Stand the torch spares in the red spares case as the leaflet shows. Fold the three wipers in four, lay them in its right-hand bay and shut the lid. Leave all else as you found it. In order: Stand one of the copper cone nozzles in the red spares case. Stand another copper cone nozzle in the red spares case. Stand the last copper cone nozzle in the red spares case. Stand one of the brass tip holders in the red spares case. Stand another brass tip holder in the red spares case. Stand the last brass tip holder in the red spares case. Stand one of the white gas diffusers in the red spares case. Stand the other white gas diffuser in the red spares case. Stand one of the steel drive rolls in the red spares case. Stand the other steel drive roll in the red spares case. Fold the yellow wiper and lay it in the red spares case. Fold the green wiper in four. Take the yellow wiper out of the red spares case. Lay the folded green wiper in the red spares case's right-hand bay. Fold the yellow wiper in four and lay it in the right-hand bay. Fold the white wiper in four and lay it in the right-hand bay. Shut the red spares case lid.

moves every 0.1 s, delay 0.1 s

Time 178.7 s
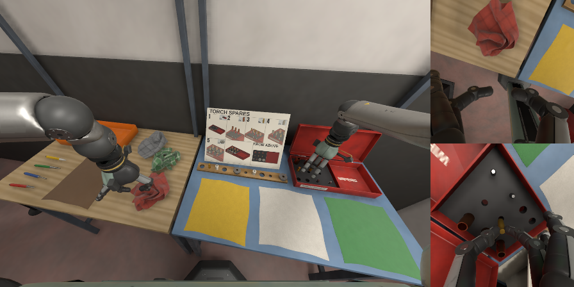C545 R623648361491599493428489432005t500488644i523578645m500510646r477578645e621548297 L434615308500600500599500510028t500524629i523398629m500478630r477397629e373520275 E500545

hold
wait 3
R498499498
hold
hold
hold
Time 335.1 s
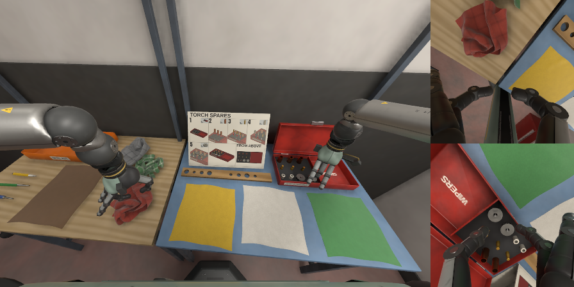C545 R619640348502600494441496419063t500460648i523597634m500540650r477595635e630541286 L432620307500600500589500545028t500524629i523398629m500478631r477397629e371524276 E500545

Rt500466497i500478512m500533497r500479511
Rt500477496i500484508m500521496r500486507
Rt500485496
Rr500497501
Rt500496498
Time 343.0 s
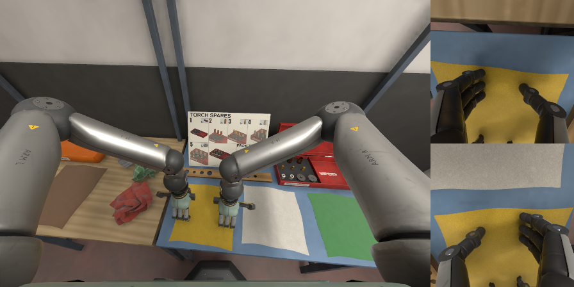C545 R513663308500600500488500401059t500460645i523538646m500537647r477538647e574554322 L467664314500600500511500599060t500539645i523462647m500462646r477462646e409548315 E500545

R500501499
R500502499 L500502499
hold
R500502499500500500500m500501500
Rr500501500
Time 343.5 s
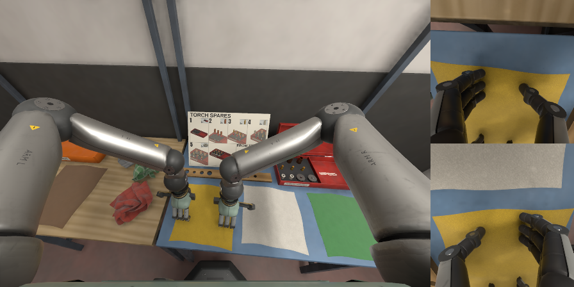C545 R513664308499600500488500401059t500460645i523538646m500537646r477538647e574554322 L467664314500600500511500599060t500539645i523462646m500462646r477462646e409548316 E500545

Lm500500501
Ri500500501 Lr500500501
Rt500502499i500498500m500499500r500499500 Lt500498500i500502500m500502500r500502500
Rt500505499i500495500m500495500r500495500 Lt500495500i500505500m500505500r500505500
Rt500505500
Rt500505500m500495500r500495500 Lt500495500i500505500m500505500r500505500
Rt500505500i500495500m500495500r500495500 L500501500t500495500i500505500m500505500r500505500
Rt500505500m500495500r500495500 Lt500495500i500505500m500505500
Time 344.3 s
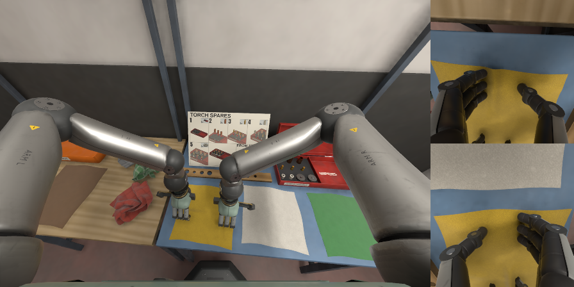C545 R513664308500600499488499401050t500465645i523534646m500533646r477534646e574554322 L467664314500600500511500599051t500535645i523466646m500466646r477466646e409548316 E500545

Rt500505500i500496500 Lt500495500i500505500m500505500r500504500
Rt500505500i500496500m500496500r500495500 L500502499t500495500i500505500m500505500r500504500
Rt500505500i500496500m500496500 Lt500495500i500505500m500505500r500504500
Rt500505500m500496500r500495500 Lt500495500r500504500
Rt500505500i500496500m500496500r500496500 Lt500495500i500504500m500504500r500504500
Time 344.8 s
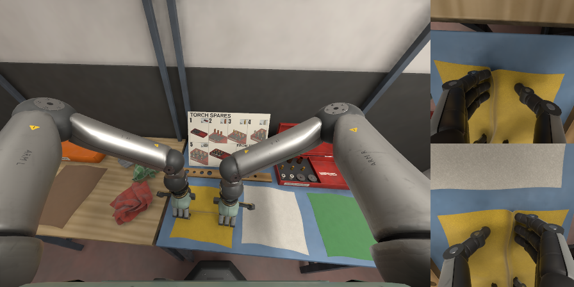C545 R513664308499600500488500401039t500471645i523529646m500528646r477528646e574554322 L467664314500600500511500599039t500530645i523473646m500472646r477471646e409548316 E500545

Rt500505500i500496500m500496500r500496500 L500501498t500495500i500504501m500504501r500504501
Rt500505500m500496500r500496500 Lt500495500i500504501m500504501r500504501
Rt500505500i500496500m500496500r500496500 L500502499t500495500i500504500m500504500r500504500
R501502499t500505500m500496500r500496500 Lt500495500i500505500m500505500r500505500
Rt500505500i500497500m500496500r500496500 Lt500495500i500506500m500505500r500505500
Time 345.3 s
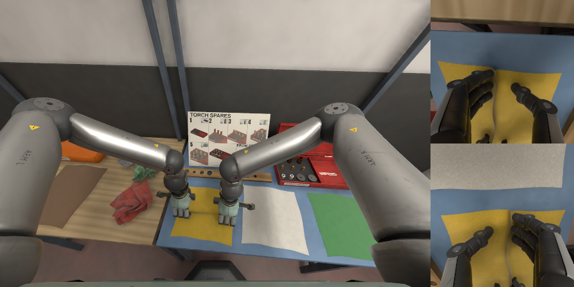C545 R513664308500600500488500401029t500476645i523525646m500523646r477523646e574554322 L467664314500600500511500599028t500523645i523478647m500478647r477477646e409548316 E500545

Rt500505500i500497501m500496501r500496501 L500501499t500495500m500505500r500505500
Rt500505500i500497501m500496501r500496501 Lt500495500i500505500m500505500r500504500
Rt500505500i500497500m500496500r500496500 L500502499t500495500i500505500m500505500r500505500
Rt500505500i500496500m500495500r500495500 Lt500495500i500505500m500505500
Rt500505500i500496500m500495500r500495500 Lt500495500i500505500m500505500r500505500
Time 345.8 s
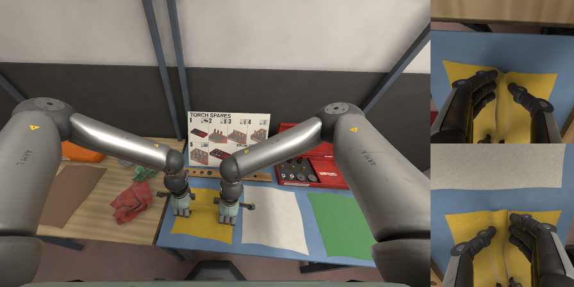C545 R513664308499600500488500401019t500482645i523521646m500518646r477517647e574554322 L467664314500600500511500599017t500518645i523485647m500483647r477483646e409548316 E500545

Rt500505500r500495500 Lt500494500i500505500m500506500r500505500
Rt500505500i500496500m500495500r500495500 Lt500495500i500505500m500505500r500505500
Rt500505500i500496500m500495500r500495500 Lt500495500i500505500m500505500r500505500
R501501498t500505500r500495500 Lt500495500i500505500m500505500r500505500
Rt500505500i500496501m500495500r500495500 Lt500495500i500505500m500505500r500505500
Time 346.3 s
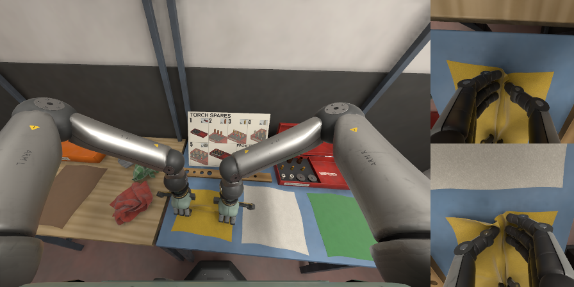C545 R513664309499600500488500401007t500487645i523515646m500511646r477511647e574554322 L468664314500600500511500599005t500512645i523492647m500490647r477489647e409548315 E500545

R501502499t500505500i500496501m500495500r500495500 Lt500499500i500505500m500506500r500505500
Rt500505500i500496500m500495500r500495500 L499501499i500506500m500506500r500505500
Rt500505500i500495500m500495500r500495500 L499502499i500506499m500507499r500506499
Rt500506500i500495500m500494500r500494500 Li500505499m500507499r500506499
Rt500502499i500495500m500499499 Lt500497499i500502499m500503499r500501499
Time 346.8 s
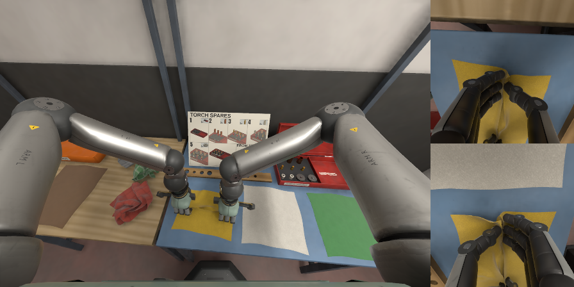C545 R513664309499600501488500401000t500490646i523509647m500508647r477505647e574554322 L468664314500600500511500599001t500512646i523497647m500494648r477495647e409548316 E500545

Ri500495500r500495499 Lt500486494i500507497m500508496r500505497
R501503498i500494500 Lt500476488i500512494m500513494r500510495
R501502498i500494500 Lt500470482i500515492m500517491r500515493
Rt500507497i500497498m500496498r500496498 L499501499
Rt500518491i500494496m500490496r500490495 Lr500511494
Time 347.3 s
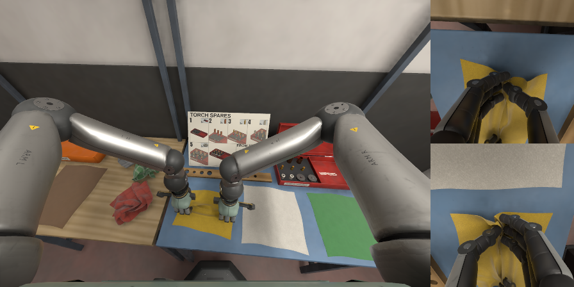C545 R512663308499600500488500401002t500489646i523503647m500509647r477502647e574554322 L468664314500600500511500599000t500510645i523509642m500493647r477500645e409548315 E500545

Rt500527484i500489493m500485493r500485492 L499502498i500502499
Rt500530481i500487493m500483492r500484491 Lm500520491
Rt500529482i500489494
R502502499i500492496
hold
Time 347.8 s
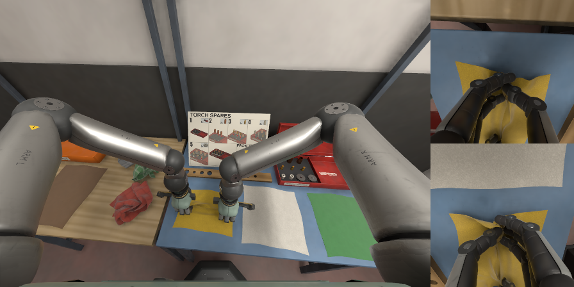C545 R512664308499600500488500401000t500491645i523496642m500509647r477500646e574554322 L468664314500600500511500599000t500508644i523512640m500492647r477501644e409548315 E500545

hold
hold
hold
R502503498
hold
R502502498
L498503499
hold
L498502499
hold
hold
hold
hold
hold
hold
R502503498
hold
R502502498
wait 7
R502500499 L499499499
R501497499 L499496498
R501492498500500499500r500486493 L499492498
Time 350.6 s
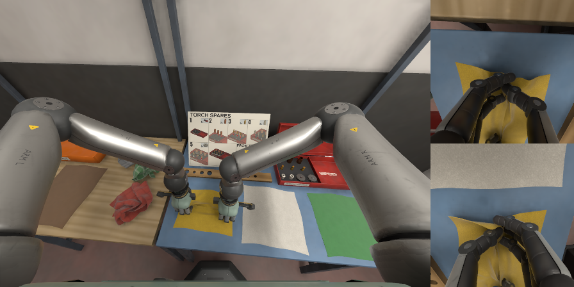C545 R512663308499600500488500401000t500493644i523492640m500511647r477499645e574554322 L468663314500600500511500599000t500507644i523512640m500491648r477502643e409548315 E500545

R501487498i500499499 L499487498t500475484
R501483498 L500483498
R501481497 L500480497
R501480497499500499500 L499479497
R501479498 L499479497
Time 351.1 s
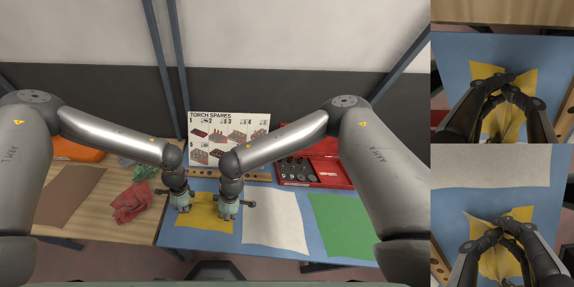C545 R512654308500600500489500401000t500493644i523491640m500511647r477498645e575548321 L468654313500600500511500599000t500507644i523512640m500490648r477502643e407542314 E500545

R501479498 L499479497
R501479498 L499479497
R501480498 L500479497
R501480497 L500479496e498482495
R501480497 L499479496e500484495
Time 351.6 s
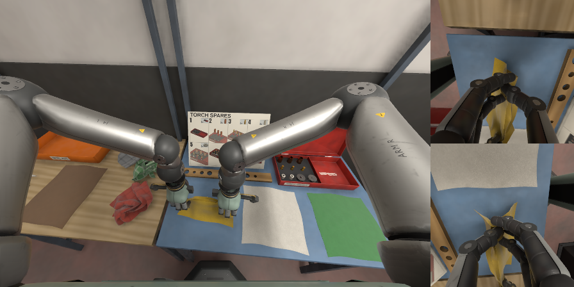C545 R512643307501600500489500401000t500493644i523491639m500511647r477498645e576540320 L468643312500600500511500599000t500507644i523512640m500490648r477502643e405534311 E500545

R501480497 L499479497e497485494
R501479498 L499479497e496487494
R501480498e504485496 L500479496
R500483498e503482496 L500482497
R501486497e500483495 L499485497
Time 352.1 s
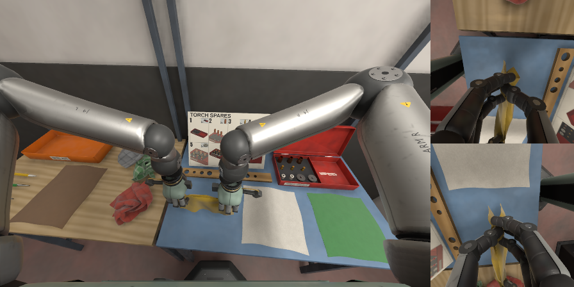C545 R512633306501600500489500401000t500493644i523491639m500511647r477498645e577532318 L468633310500600501511499599000t500507644i523512640m500490648r477502643e404527308 E500545

R501489498e499483495 L499488498
R500492499e500488497 L500492498
Re499493498 L500496499
hold
R501500499 Lr500508496
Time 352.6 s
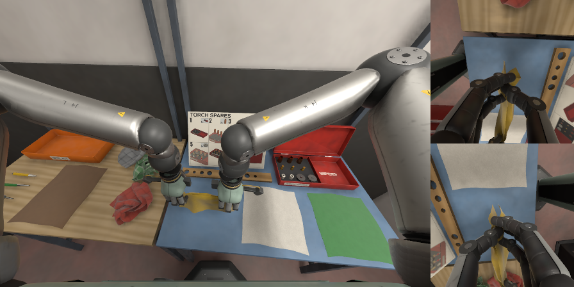C545 R512629306501600499489500401000t500493644i523491639m500511647r477497645e577526317 L468629310500600500511500599000t500507644i523512640m500490648r477502643e403525307 E500545

hold
hold
hold
hold
hold
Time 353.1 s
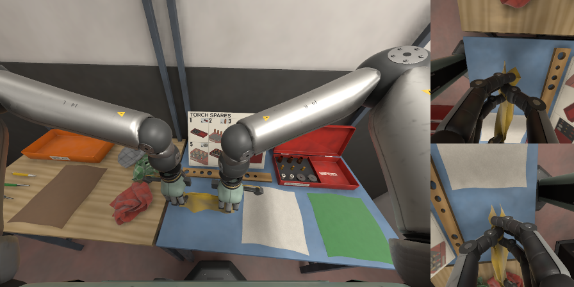C545 R512629306501600499489499401000t500493644i523491639m500511647r477497645e577526316 L468629310500600500511500599000t500507644i523512640m500490648r477502643e403525307 E500545

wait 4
R501501499 L500500499
R501503500 L500501500
R501504501500500501500 L500503501499500500500
R501505502 L500505502
R501507503 L500507502
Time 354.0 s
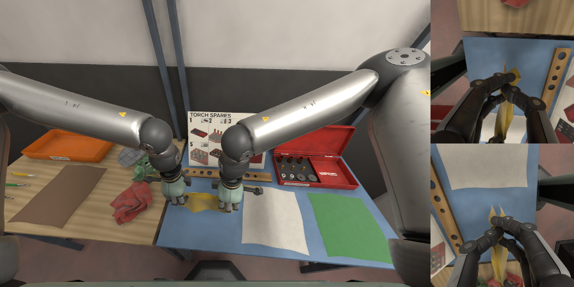C545 R512630306500600499489499401000t500493644i523491639m500511647r477497645e577527317 L468631311500600499511501599000t500507644i523512640m500490648r477502643e403526308 E500545

R501508503499499500500 L500507503499499501500
R501509503 L501508503
R501510504499499500500 L501510504499499500500
R500511506 L501511505499499500500
R500512507499500501500 L500511506499499500500
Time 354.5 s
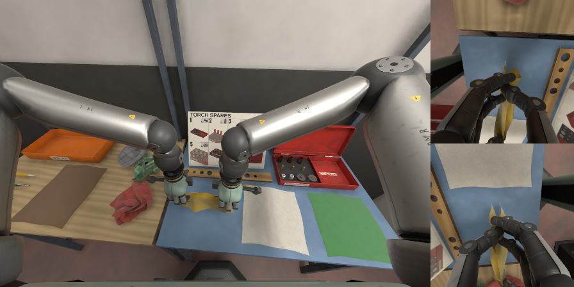C545 R512635309500600498490498400000t500493644i523491639m500511647r477497645e577531318 L468636313500600497510503599000t500507644i523512640m500490648r477502643e405530310 E500545

R501512508498500501500 L500511508498499500500
R502511510 L501510509
R502510510498500500500 L501509509498500501500
R502510510498500500500 L501509509498500501500
R501509510498500501500 L501509510498500500500
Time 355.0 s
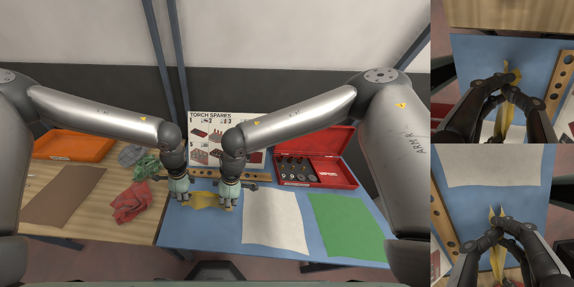C545 R512641314499600494491494401000t500493644i523491639m500511647r477497645e578536319 L469642318499600493509507599000t500506643i523512640m500490648r477502643e407534312 E500545

R501509510498500501500 L500508511498500500500
R502509511498500500500 L500508510
R502509511498500500500 L501509510498500500500
R502509510498500500500 L501509510498500500500
R502509510 L501508510498500500500e508503504
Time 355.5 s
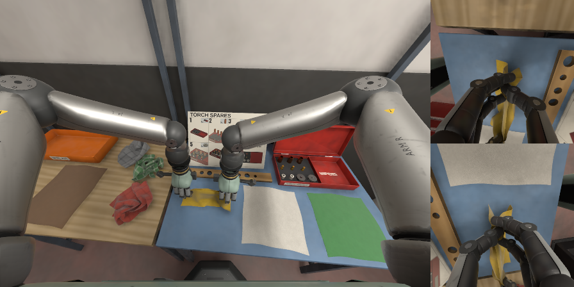C545 R512646320499599489491489401000t500493644i523491639m500511647r477496645e578540320 L469647324499599489509511599000t500506643i523512640m500490648r477502643e410538314 E500545

R502509510498500500500 L500508510498500501500
R502509510 L500508510498500501500
R501510511498500500500 L501509510498499500500
R501510511498500500500 L501508510498500500500
R501509511498500501500 L500508510498500500500
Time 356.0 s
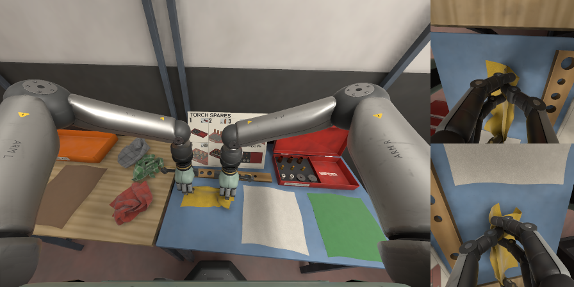C545 R513652326499599485491485402000t500493644i523491639m500511647r477496645e576544321 L469652330498599485509515598000t500506643i523512640m500490648r477502643e415541316 E500545

R502508511498500501500 L500508510498500500500
R502508510 L501508511
R502508510499501500500 L501507510499500500500
R502507510 L500507509
R502506509499500500500 L500506509499500501500
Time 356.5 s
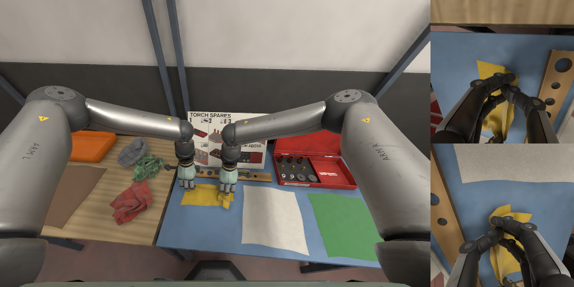C545 R513656333498598482491482402000t500494644i523491639m500511647r477496645e574547321 L470657336498598481509519598000t500506643i523512640m500490648r477502643e419544318 E500545

R501506508e490502501 L500505508
R501505507499500500500e491503501 L501504507499499500500
R501503506e494505501 L500503505
R501502505e495503501 L500502504500500500500
R501502503500500500500 L500502503
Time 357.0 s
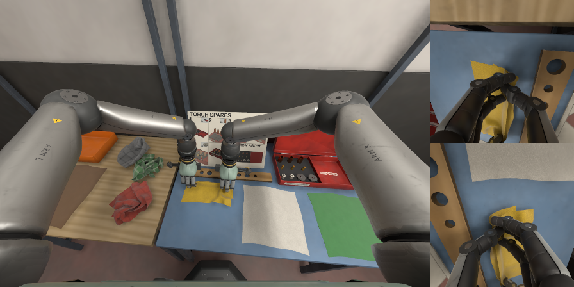C545 R513659337498598480491480402000t500494644i523491639m500511647r477496645e571548322 L470659340498598479509521597000t500506643i523512640m500490648r477502643e422546319 E500545

R502502502 L500501502
L500500501500500500500
hold
hold
hold
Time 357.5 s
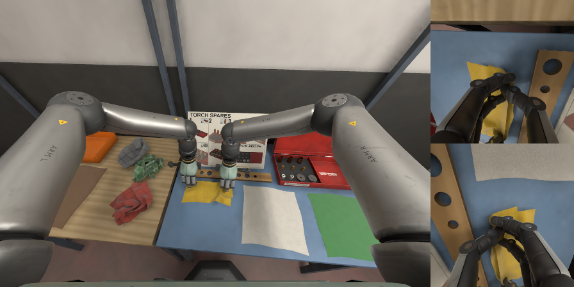C545 R514660338498598480491480402000t500494644i523491639m500511647r477496645e570549322 L470660342498598479509521597000t500506643i523512640m500490648r477502643e423547319 E500545

Rt500521488i500503502m500483494r500492496 Lt500481489i500498502m500519493r500505498
Rt500516491i500506503m500486495r500495497 Lt500486493i500495503m500516494r500502499
Rt500512494i500507504m500488496r500497498 Lt500490495i500493504m500514495r500501500
Rt500510495i500507503m500489496r500498499 Lt500492496i500493503m500513495r500499500
Rt500508497i500505503m500490497r500499500 Lt500494498m500512496r500499501
R500499499t500507497i500504502m500491497 Lt500495498i500496502m500511496r500499501
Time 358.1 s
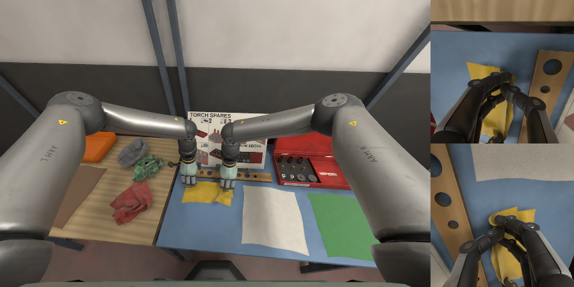C545 R514660338498598480491480402000t500493644i523498643m500511648r477498645e571549322 L470660342498598479509521597000t500507644i523505644m500490649r477500645e423547319 E500545

Rt500506498i500503502m500492498r500499500 Lt500496498m500510496
Rt500505498 Lt500496498i500498501r500499500
Ri500502501m500493498r500499500 Lm500509497
Lt500497499
Li500499501
Rt500505498
Li500499501
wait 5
Rt500504498
Rt500505497 Lr500501500
R500496498t500507497i500499500m500492497r500498499 L500496498t500494497i500501499m500510496r500502499
R500493498501500500500 L500493497502500500500
R500489497503500499500t500508497 L500489497503499500500
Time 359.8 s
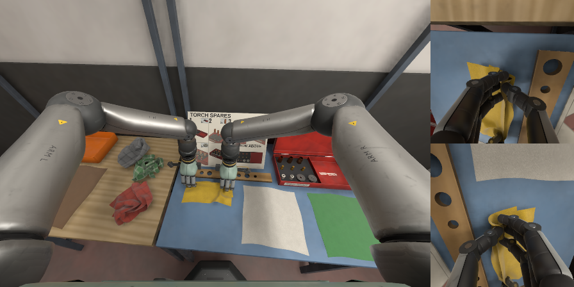C545 R513659338498598480491480402000t500493645i523501645m500511648r477498646e571548321 L470659341498598480509520597000t500508644i523502645m500491649r477498645e422546319 E500545

R500485496504499499500 L500485496504499500500
R500482495505499500500 L499482495505499499500
R500480495505499500500 L499480494505499499500
R500480496505499499500 L500479495505499500500
R500479496505499499500 L500480496505499500500
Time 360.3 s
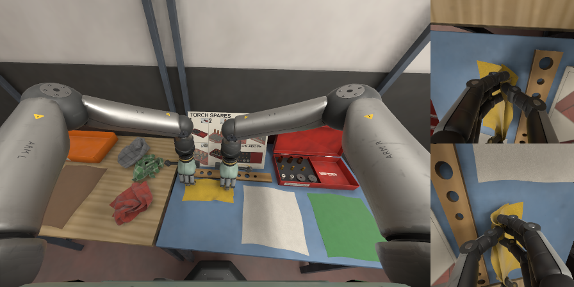C545 R514650337499599488493488401000t500493645i523500645m500511648r477498646e574541320 L470651340499599488508512599000t500508644i523503645m500491649r477498645e416539316 E500545

R500479497504499499500 L500480497505499500500
R500480498504500500500 L500479498504499500500
R500479500504500500500 L500479499503500500500e496485495
R501480502503500499500 L501480501503500499500e497486495
R501481502502500499500 L501482502
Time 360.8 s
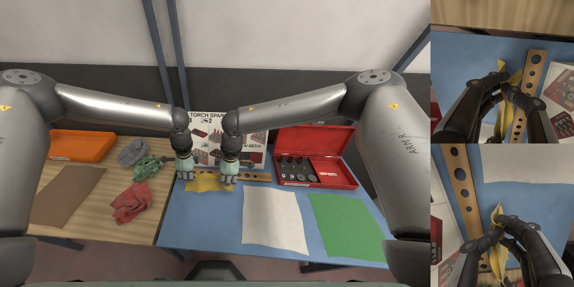C545 R514639337500600497494497400000t500493645i523501645m500511648r477498646e577533318 L470640339499600496507504600000t500508644i523503645m500491649r477498645e412531313 E500545

R500483502502500500500 L500484502502500500500
R500487502 L500487502
R500492501501500500500e500492498 L501490501501500500500
R500495500 L501494500501500500500
L500498499
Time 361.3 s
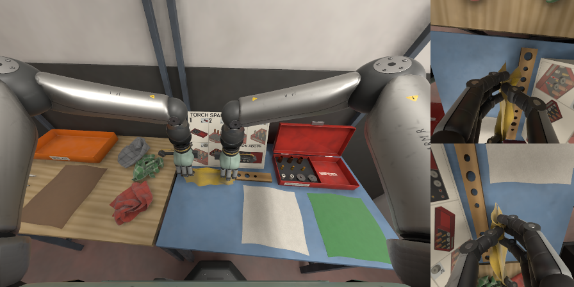C545 R514632338500600500493500400000t500493645i523501645m500511648r477498646e577528317 L470633341500600499506501600000t500508644i523503645m500491649r477498645e411528312 E500545

hold
hold
hold
hold
hold
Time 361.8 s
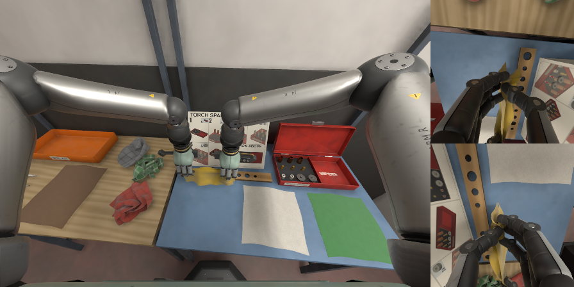C545 R513632338500600499493499400000t500493645i523501645m500511648r477498646e577528317 L470633341500600500506500600000t500508644i523503645m500491649r477498645e411528312 E500545

hold
hold
R501501498501500500500 L500500498501500500500
R501502498502500500500 L500502497502500500500
R500503497503500500500 L500503496503500500500
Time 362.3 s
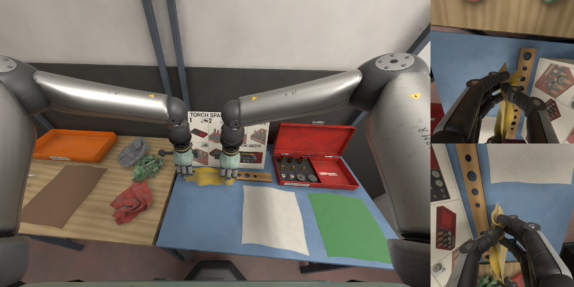C545 R514633338500600500493500400000t500493645i523501645m500511648r477498646e577529317 L470633341500600501506499600000t500508644i523503645m500491649r477498645e411528312 E500545

R500504496504500500500 L500504496503500500500
R500505495504500500500 L500506495504500500500
R500506494505500500500 L500507494505500500500
R500508493506500500500 L500508494506500499500
R500509492506500500500 L499509492506500499500
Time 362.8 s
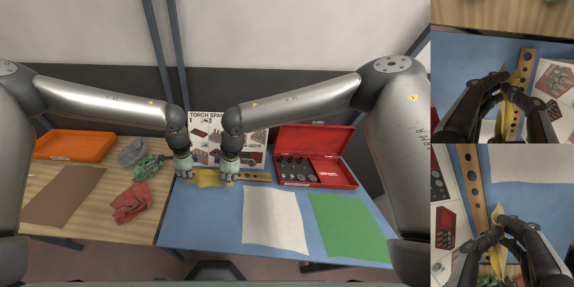C545 R513636336500600508494508401000t500493645i523500645m500511648r477498646e577530317 L470636339500600508506492599000t500508644i523503645m500491649r477498645e409530312 E500545

R500510491507500499500 L499510490507500499500
R500510490507500499500 L500510490507500500500
R500510489506500500500 L499510489506500500500
R500510489506500500500 L499510488506500500500
R500509488506500500500 L500509488506500499500
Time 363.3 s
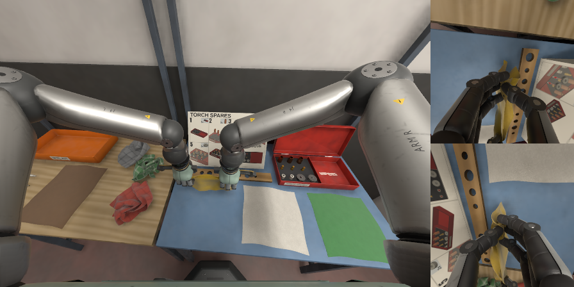C545 R513642332501598520494520402000t500493645i523500645m500511648r477498646e574533319 L470642334501598520506480598000t500508644i523503645m500491649r477498645e407534312 E500545

R500509488506500500500 L500508488505500499500
R500509487505500499500 L499509488505500500500
R500509487505500499500 L499509488505500500500
R499509488505500500500 L499509488505500500500e504505503
R500508488505500500500 L500508488505500500500
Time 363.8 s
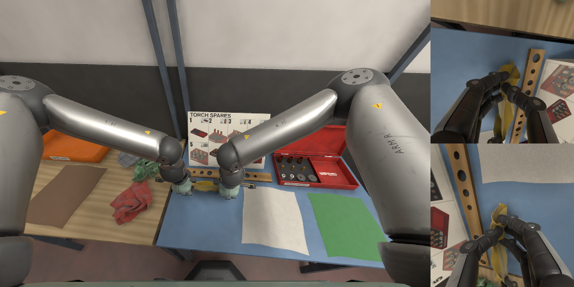C545 R513647326502595530494530405000t500493645i523500645m500511648r477498646e568536321 L469648328502596530506470595000t500508644i523503645m500491649r477498645e409537313 E500545

R500508487505500499500 L500508487505500500500
R500508488504500499500 L500508488505500499500
R499508488504500500500 L499509488505500500500
R499509487505500500500e481507502 L499509487505500500500e504518504
R500508487505500500500e478507501 L500508487505500500500e501523503
